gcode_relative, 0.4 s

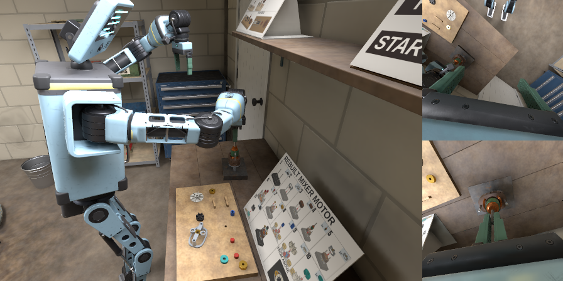R 570 -209 1011, 0 0 -100, 54 84 0, 7. L 432 11 1317, 0 0 -100, 0 100 0, 110. Base. Camera -54 -992 1547, 46 74 -48, 84 -54 -2

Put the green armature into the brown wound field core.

T1 G91 G1 X0.1 Y0.1 Z-10.0 A0.0 B0.0 C0.0 S0.2
